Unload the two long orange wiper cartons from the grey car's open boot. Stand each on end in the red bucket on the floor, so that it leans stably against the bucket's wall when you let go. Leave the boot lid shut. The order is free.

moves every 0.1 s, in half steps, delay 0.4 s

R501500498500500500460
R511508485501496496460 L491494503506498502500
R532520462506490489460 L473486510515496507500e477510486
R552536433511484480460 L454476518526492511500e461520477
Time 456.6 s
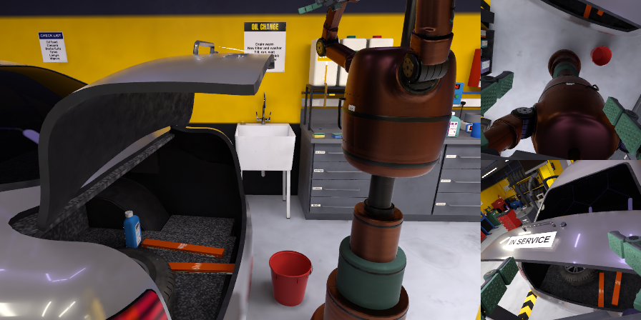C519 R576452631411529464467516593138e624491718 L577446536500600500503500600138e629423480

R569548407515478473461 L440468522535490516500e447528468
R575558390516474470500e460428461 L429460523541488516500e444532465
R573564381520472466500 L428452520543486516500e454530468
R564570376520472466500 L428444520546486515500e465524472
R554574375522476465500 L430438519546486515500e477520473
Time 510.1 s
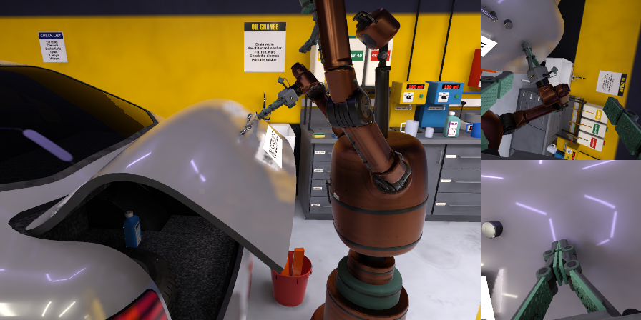C519 R527575612418556486483500599000e607552703 L557483543473545585510413549138e579539472

R472656503503500492500
R465656503503500492500
R458654505
R449652506500500494500e437544487
R442650508501500492500e434546482
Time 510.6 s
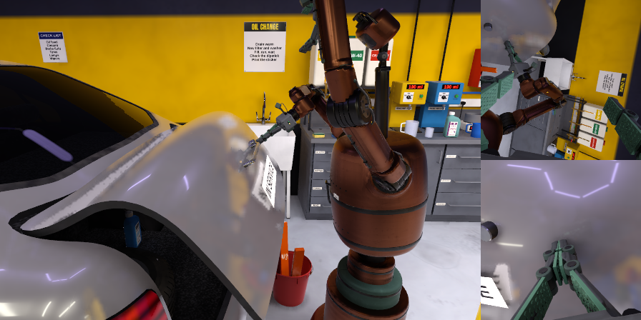C519 R525605613421559486483500599000e602558704 L557483543473545585510413549138e579539472

R436646508e432550482
R432634509503500492500e434554482
R432622509e439554482
R436602508502500494500e449546483
R441586508e457538484
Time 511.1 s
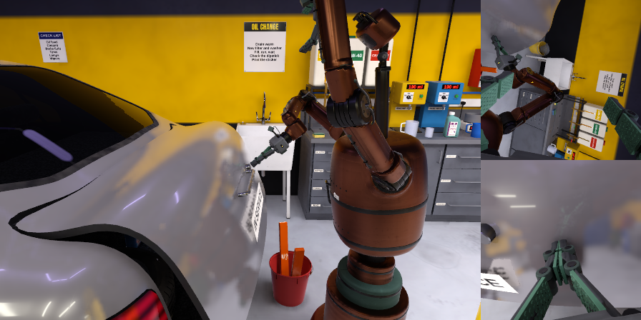C519 R517633613423562486483500598000e591566702 L557483543473545585510413549138e579539472

R449568506
R458552505
R469534504
hold
R478520503499502496500
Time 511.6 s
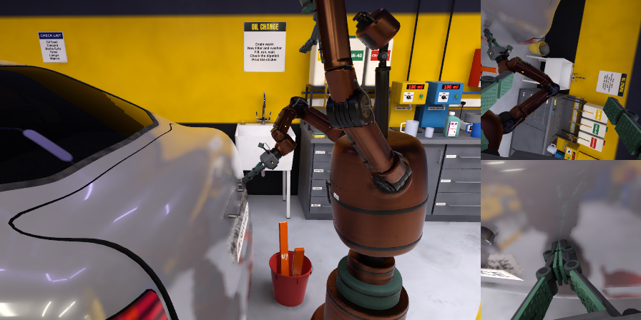C519 R507652615424564487482500598000e582575700 L557483543473545585510413549138e579539472

hold
hold
R478516503501500496500
hold
hold
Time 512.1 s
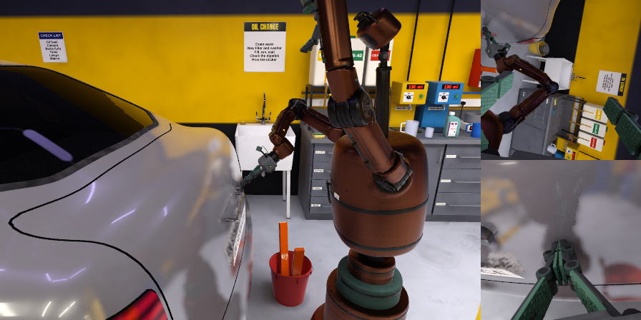C519 R507654615424564487483500598000e581576699 L558483543473545585510413549138e579539471

hold
R500506500499500489500
R524494497497500482540
R557478494498500474540
R589456487496500469540e539456511
R608446485496500467540e544452513 L509498499500500500500
R608448485496500467540
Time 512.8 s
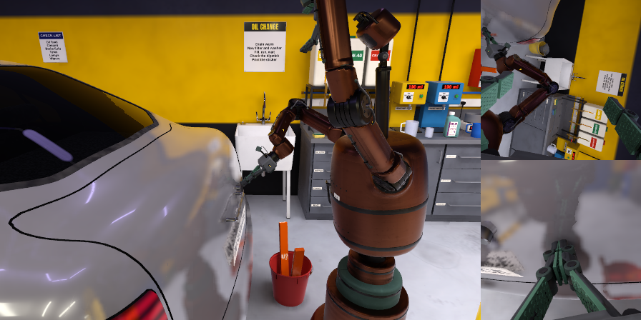C519 R507655615427567487483501598000e581576699 L557483543473545585510413549138e579539472

R597456486497500470540 L496502499
R586462489497500472540
R575466489497500476540
R562472491498500480540
R542480495498500487532
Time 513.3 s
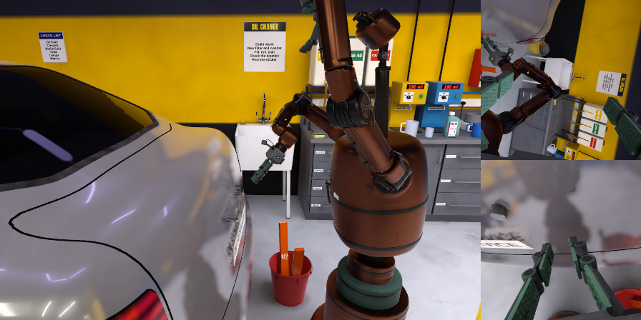C519 R525647613441579485484506598038e589568702 L557483543473545585509413549138e579539471

hold
hold
L502500501
hold
hold
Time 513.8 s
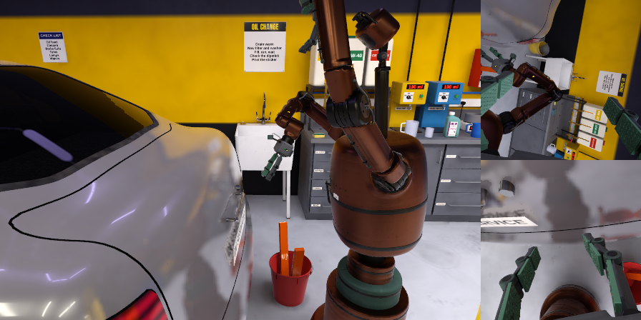C519 R536642611451586484485510598083e592566703 L557483543473545585509413549138e579539472

hold
hold
hold
hold
hold
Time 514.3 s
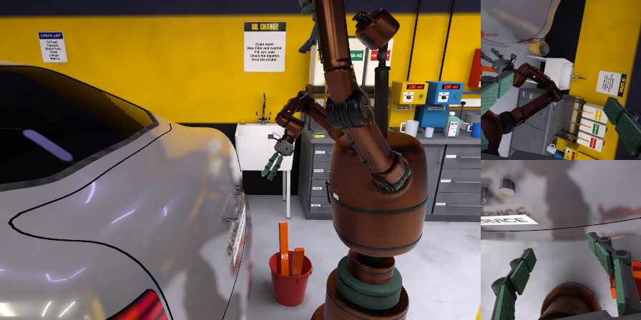C519 R536641611451586484485510598088e593566703 L557483543473545585509413549138e579539472

hold
hold
hold
hold
hold
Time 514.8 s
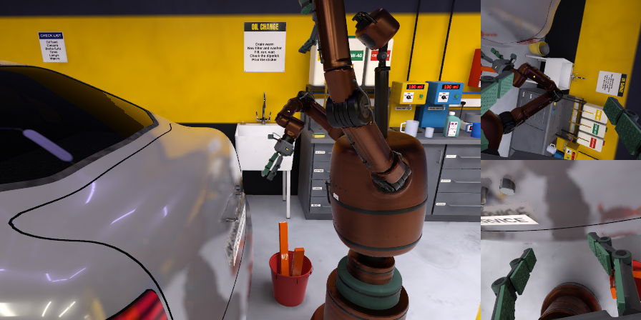C519 R536641611451586484485510598088e593566703 L557483543473545585509413549138e579539471

done
